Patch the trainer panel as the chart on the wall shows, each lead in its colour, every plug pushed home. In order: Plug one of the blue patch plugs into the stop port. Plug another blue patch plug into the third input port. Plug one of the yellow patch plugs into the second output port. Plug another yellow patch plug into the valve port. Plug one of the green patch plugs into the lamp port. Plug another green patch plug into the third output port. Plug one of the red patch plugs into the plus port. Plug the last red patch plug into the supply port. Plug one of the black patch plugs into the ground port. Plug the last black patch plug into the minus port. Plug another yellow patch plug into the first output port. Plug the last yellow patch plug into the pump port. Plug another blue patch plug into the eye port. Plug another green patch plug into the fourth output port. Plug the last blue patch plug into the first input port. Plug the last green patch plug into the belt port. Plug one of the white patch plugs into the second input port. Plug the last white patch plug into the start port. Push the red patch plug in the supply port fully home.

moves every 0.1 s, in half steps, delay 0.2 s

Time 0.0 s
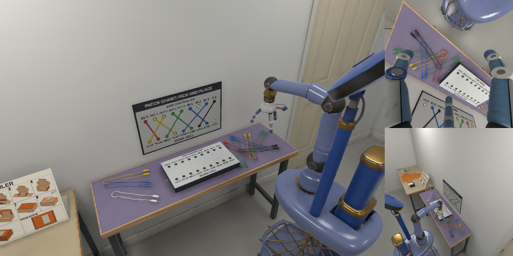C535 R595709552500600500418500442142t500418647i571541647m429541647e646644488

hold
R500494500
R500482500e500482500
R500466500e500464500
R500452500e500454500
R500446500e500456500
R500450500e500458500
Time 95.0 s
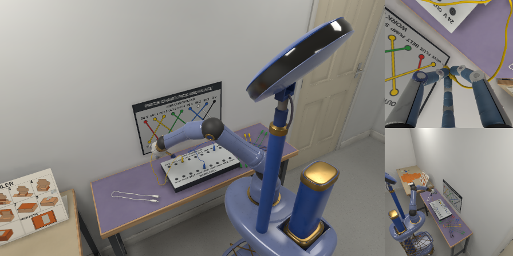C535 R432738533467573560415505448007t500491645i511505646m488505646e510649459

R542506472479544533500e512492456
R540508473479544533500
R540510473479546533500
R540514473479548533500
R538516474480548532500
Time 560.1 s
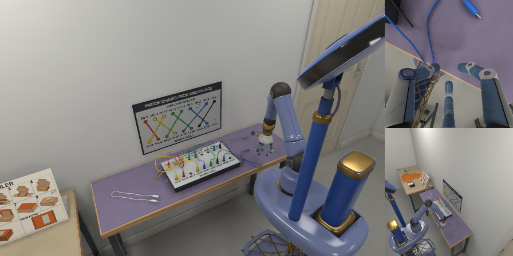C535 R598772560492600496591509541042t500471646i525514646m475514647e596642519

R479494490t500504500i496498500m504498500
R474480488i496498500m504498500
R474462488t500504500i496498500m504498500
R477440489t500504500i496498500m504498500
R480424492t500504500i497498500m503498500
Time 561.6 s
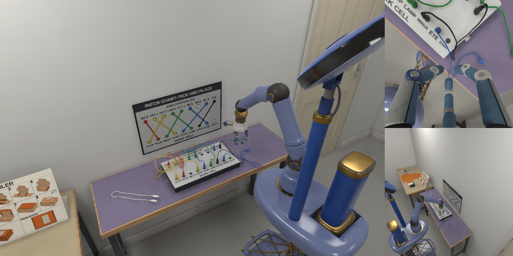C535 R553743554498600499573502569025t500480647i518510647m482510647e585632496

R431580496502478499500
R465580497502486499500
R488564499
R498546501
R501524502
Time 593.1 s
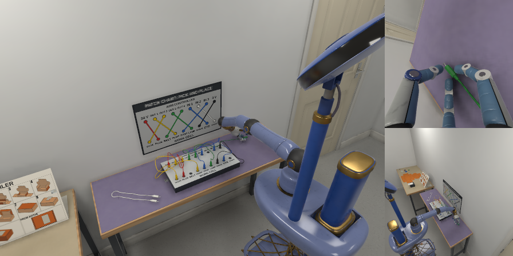C535 R581785623567571523433571477026t500479647i518511646m482511646e573708542

R503506501
Ri501503501m499502501
Rm499503502
Ri501504502
Rm499504502
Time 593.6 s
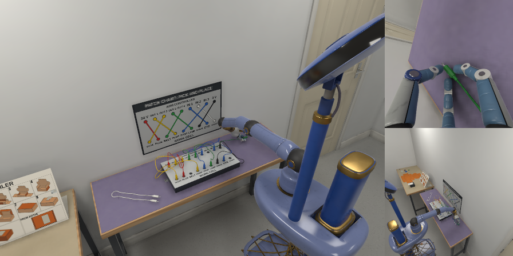C535 R581786623567571523433571477024t500479647i518508646m483509646e573710542

Ri501505502
Rt500504500i498502501m502502501
Rt500506500i496500501m504500501
R505504502t500506500m504499501
R505504502t500506499i495499500m505499500
R503506501t500504500i495499500m505499500
Rt500503499i496500499m503499499
Rt500505498i493498497m507498497
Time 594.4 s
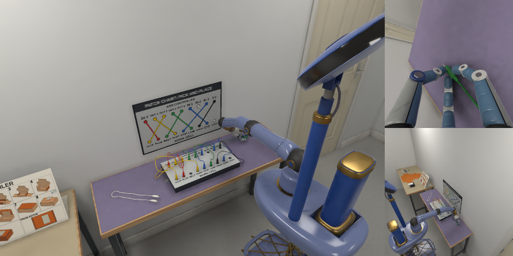C535 R581786623567571523433571477013t500486647i514506646m487506646e574710542

Rt500504497i492498496m507498496
Rt500505498i492498497m508498497
Ri492498497m508498497
Rt500503499
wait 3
R499496498
R495486498
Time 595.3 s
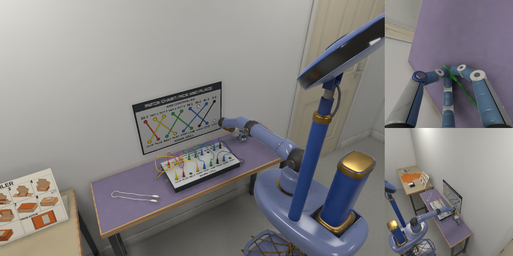C535 R581786623567570523433571477007t500491645i513504646m488504646e574711542

R488472495t500502499i491498496m508498496
R482458491m509498496
R476444488t500501500
R472438485
R479456490
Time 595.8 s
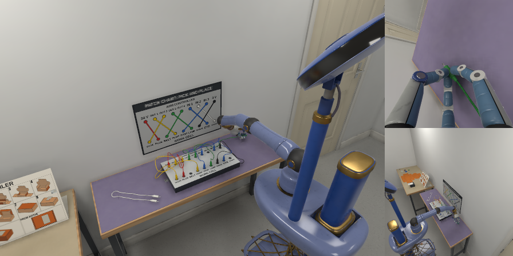C535 R579781622567570523433571477007t500491645i512504646m488504646e572705542

Ri491499496m509499496
R500498500
hold
hold
R487464496
R470426490501500502500
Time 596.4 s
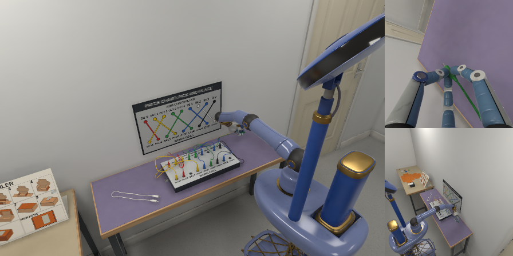C535 R575772620567570523433571477007t500492645i512505646m489505646e571698540

R451408482505504506500
R438412475510508511500
R425422471514510515500m509499496e486448476
R414432467516512519500
R405444463518514522500
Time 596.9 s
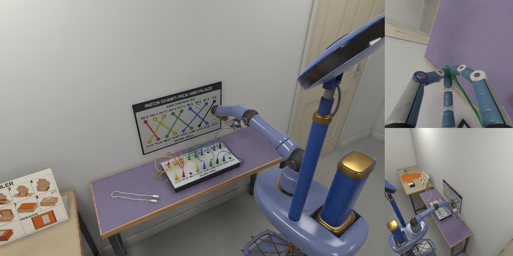C535 R566756617565572524430569481007t500492645i512505646m489505646e568687536

R395454461519516524500t500500499
R397464460520516526500i490499496
R400474461520516526500t500499500
R398478457521518528500t500500501
R394480454520518530500
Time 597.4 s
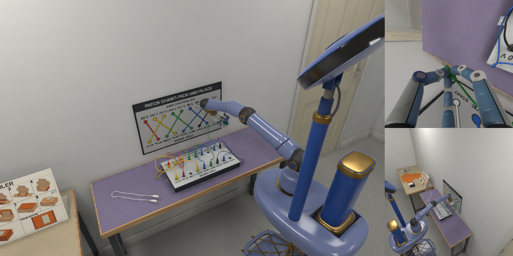C535 R540742607552580530416555502007t500491644i512505646m489505646e561680529

R393484451518520531500
R393486451519520533500m509500496
R397492451519520533500
R403494450517520534500
R404496447516522537500
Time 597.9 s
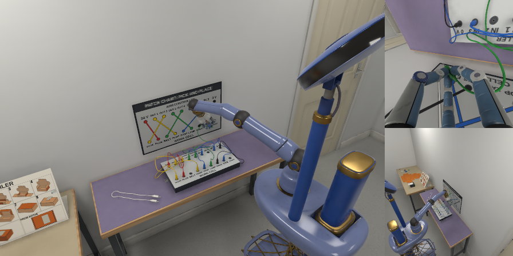C535 R512737595536586537407528525007t500491645i512505646m489505646e552680520

R402496442515524539500
R403498437514526542500
R408498432515526544500
R415500424514528546500
R422502416513528552500
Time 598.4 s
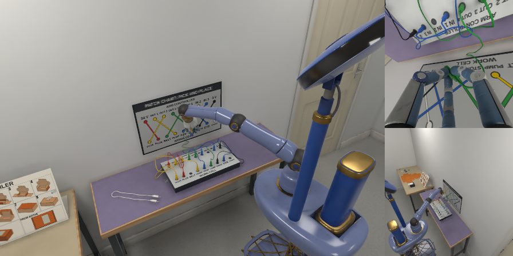C535 R486737580516588544412492547007t500491645i512505646m489505646e545678510

R436506409512528555500t500499500i490498495e510426444
R454510404509528554500m510499496
R477516395505528554500
R499524391503526550500
R527536393501520538500t500503498i492498496m507497496
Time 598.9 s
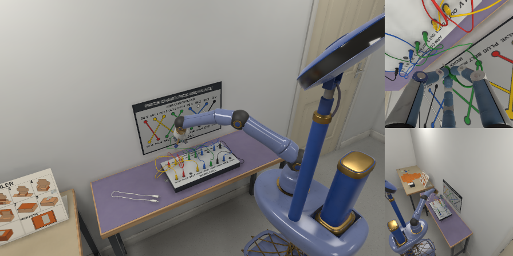C535 R466738558489584554440452564007t500491645i512505646m489505646e546663495

R544548400499512525500
R553560418497506513500
R552572434t500501500m508498497
R542580454
R530578471
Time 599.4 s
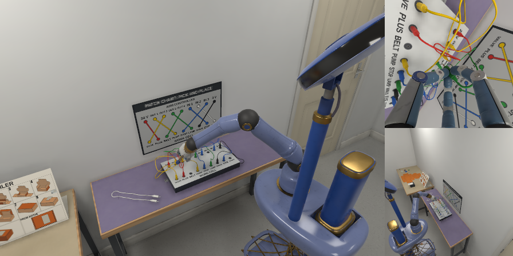C535 R473748532473577557467437570006t500492644i512505646m488504646e549650473

R519562484m509499496
R508542494
R502522499
hold
Rt500502499m508497496
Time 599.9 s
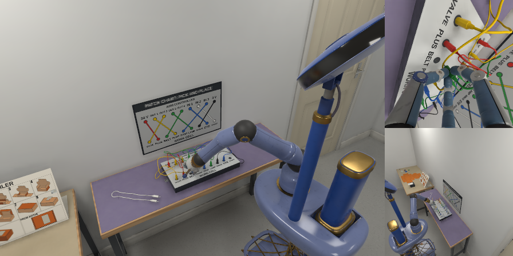C535 R480766525474578557467437571007t500492645i512505646m488505646e544657462

hold
hold
hold
R508504498
R513508496
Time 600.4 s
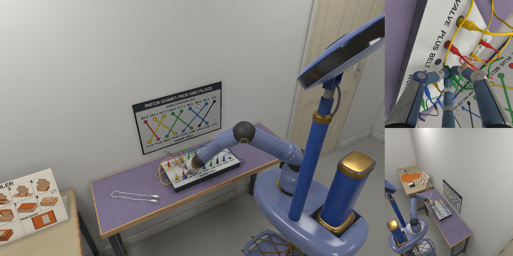C535 R480767525474578557467437571006t500492644i512505646m488504646e543657462

R509508496
R504504498
hold
hold
hold
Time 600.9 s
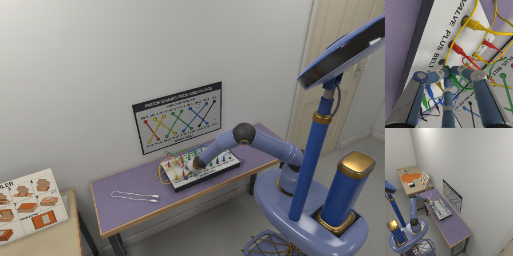C535 R481768524474578557467437571006t500492644i512505646m488504646e543658460

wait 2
R501500502
R501502502
R501504502
R500506500
R500508500
R500508500
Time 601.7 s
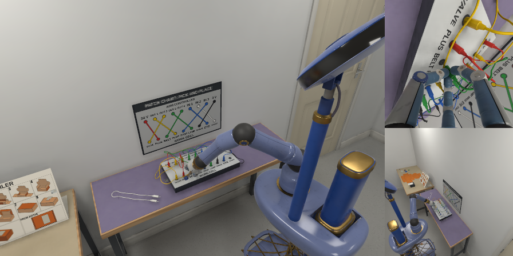C535 R481769524474578557467437571006t500492644i512505646m488504646e543658460

R500506500
R500504500
R500504500
Ri492497497
hold
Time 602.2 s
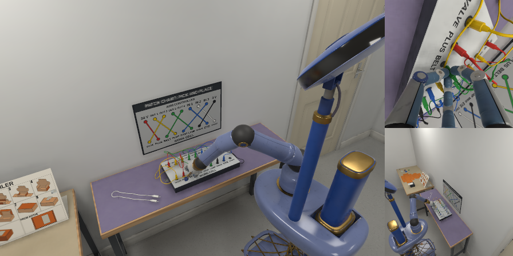C535 R481770524474578557467437571006t500492644i512505646m488504646e542660459

hold
hold
R501504502t500503499i489496495m510496495
R501506502t500504498m511496494
R500508500m511496495
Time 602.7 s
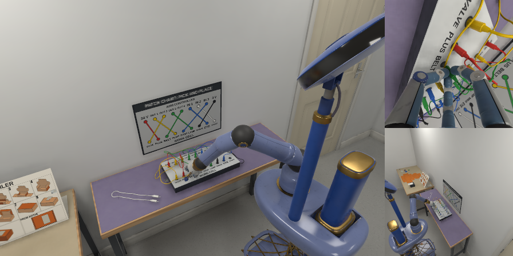C535 R481771524474578557467437571006t500492644i512505646m488504646e542660459

R500508500t500502499
R500506500t500494503i500502501m500503502
hold
Rm500503502
Ri499502501m500503501
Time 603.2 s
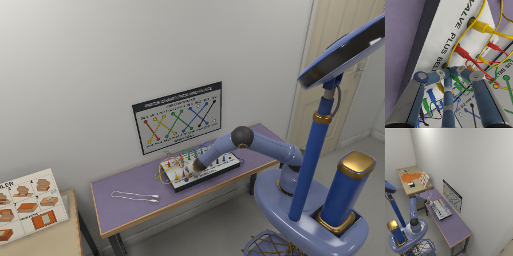C535 R481772524474578557467437571004t500492645i511505646m490504646e541661458

hold
Rt500494500i504504500m496505500
Rt500491500i507506500m492507500
Ri508506500m491507500
Ri507505500
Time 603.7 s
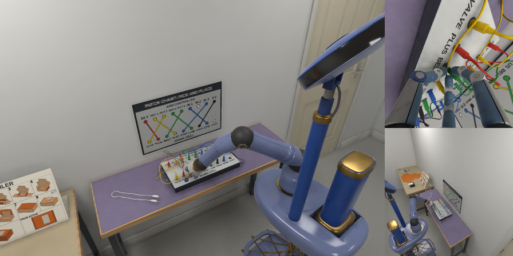C535 R481772524474578557467437571012t500486646i512507647m488508647e541661458

R500500500i502500500m496501500
Ri499498500m500499500
R499498503494512501500m501498500
R496492506477534503500m501498500
R496486509462556505500m501498500
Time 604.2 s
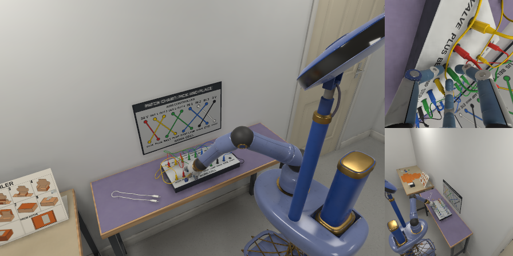C535 R481772524474578557468438571026t500480646i518511647m481512647e541661458

R494482510451570505500
R495482507445574505500
R496484509445572505500
R496486509449566505500
R496488506455558505500e513524574
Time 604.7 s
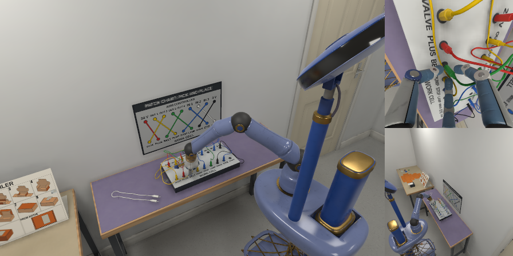C535 R480769525496595532517469594024t500480646i517510647m483510647e544659484

R498490505464548505500
R499492507475534504500
R499496503485520501500
hold
hold
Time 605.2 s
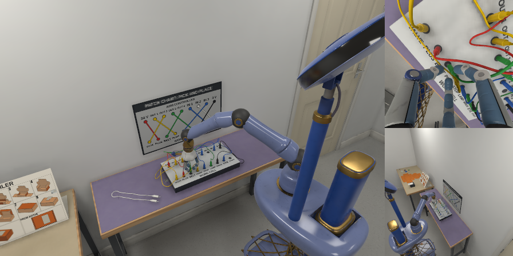C535 R480766526500600503555497584024t500480646i517510647m483510647e546664500

hold
hold
hold
hold
hold
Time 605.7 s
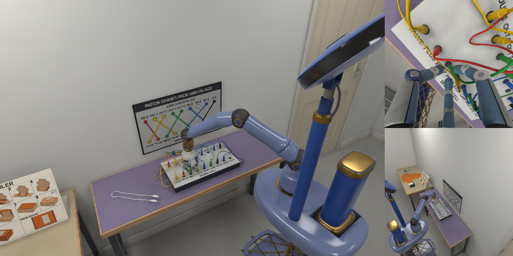C535 R480766526500600500557500582024t500480646i517510647m483510647e547665501

hold
hold
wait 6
R502496504
R503494505
R504494512
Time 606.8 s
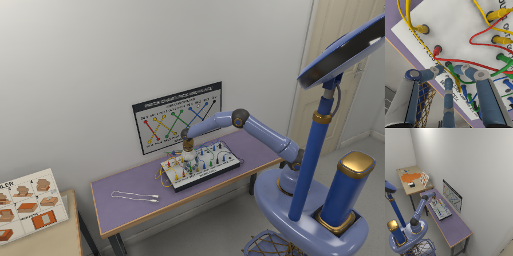C535 R480766526500600500557500582024t500480646i517510647m483510647e547665501

R505498515
R506500517
R505500515
hold
hold
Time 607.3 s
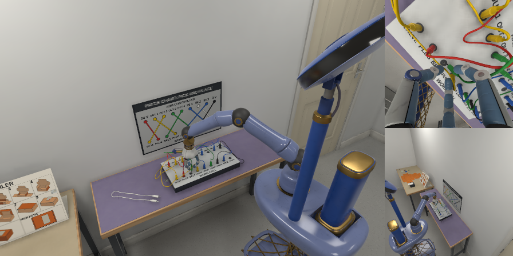C535 R481765529500600500557500582024t500480646i517510647m483510647e547665502

hold
hold
hold
R496500496500496500500
R492498488500490500500
R489496483500480500500
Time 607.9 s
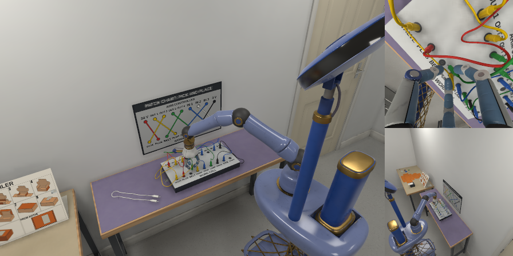C535 R481765530500600500557500582024t500480646i517510647m483510647e548665503

R490494480500466500500
R494490479500444500500
R499484480500424500500
R505482484500408500500
R513484489499400498500
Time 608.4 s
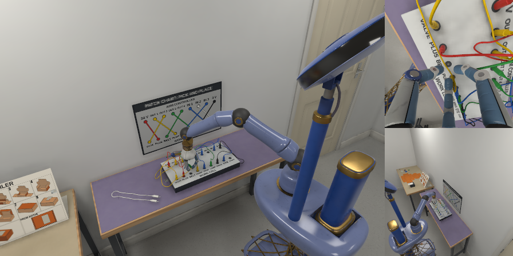C535 R479764526500600500534500594024t500480646i517510647m482510647e547665502

R513490494499400498500
R512494496499404498500
R508494498500420500500e517500525
R506496499498438501500e515502521
R504498500497464499500
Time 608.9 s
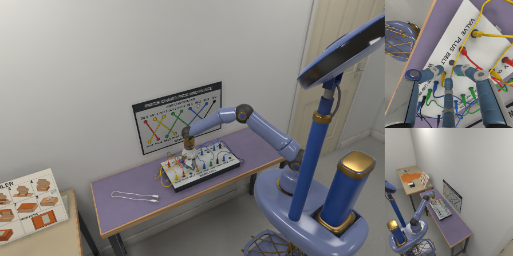C535 R481761523500600501444500583024t500480646i517510647m482510647e552662506

hold
hold
hold
hold
R496498511500478496500i501500500m500501500
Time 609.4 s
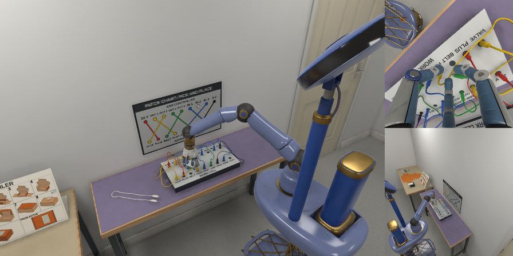C535 R482760523500600500427500568024t500480646i517510647m482510647e553662508

R493498521498456492500
R491502531496438488500
R488504535497426486500
R489506537497422486500
R488510535496422484500
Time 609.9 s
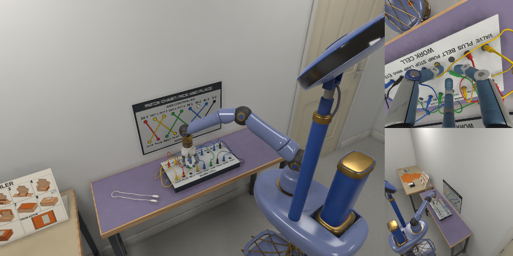C535 R481760527505600499411505546025t500480646i518510647m483510647e551668511

R488512530497432486500
R492514524499444489500
R496508515499468494500
hold
hold
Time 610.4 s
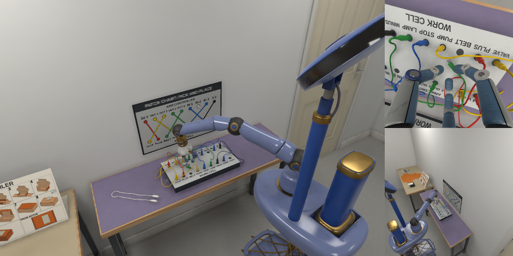C535 R478763535517599503403517484025t500480646i518510647m482510647e544683511

hold
hold
R497512499500496500500
R495524498500492500500
R492530497
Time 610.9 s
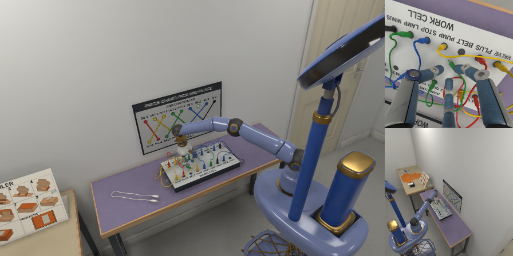C535 R478763536518598504404518479025t500480646i518510647m482510647e543685511

R493528499
R496526500
R497520499
R499514498
R500508500
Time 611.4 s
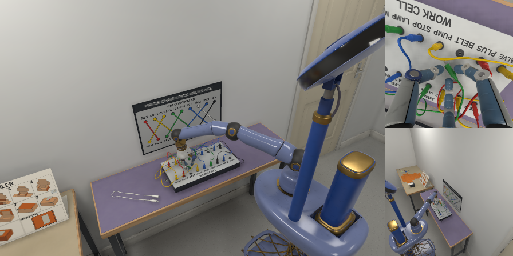C535 R476771536518598504405518476025t500480646i518510647m482510647e541690510

hold
hold
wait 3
Rt500504500i495498500m504497500
hold
Rt500504500i495497500m504497500
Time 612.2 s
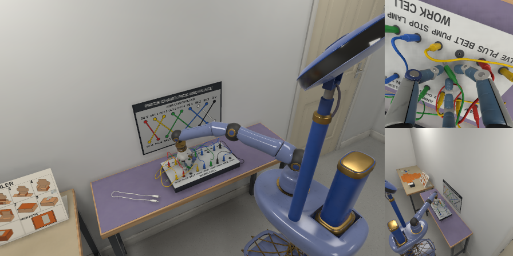C535 R476772536518598504405518476025t500480646i518510647m483510647e541691510

Rt500504501i495497500m505497500
Rt500504501
Rt500501499i497498498m503499498
Rt500504497i492496495m507496496
hold
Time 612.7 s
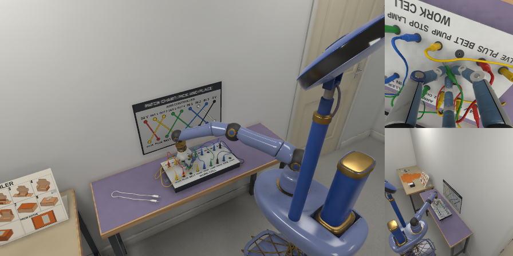C535 R476772536518598504405518476014t500485647i513507648m487507648e541691510

Ri492496496
Rt500504498m507497496
hold
Rm507498496
Rm507498497
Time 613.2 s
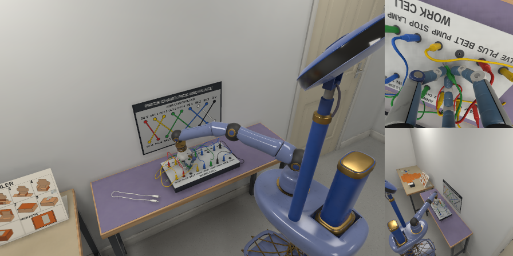C535 R476772536518598504405518476011t500486646i512506646m488506646e541691510

hold
R500498500
R500492500
R500486500
R500478500t500502499
R500480500t500502499m507497497
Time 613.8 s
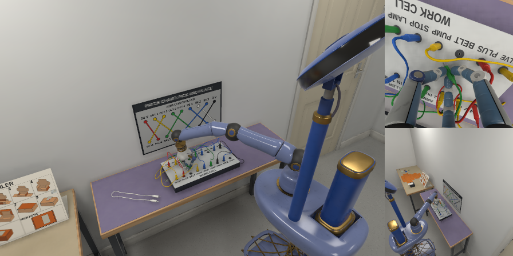C535 R476772536518598504405518476011t500487645i512506646m488506646e541691510

Ri492497496
hold
hold
hold
hold
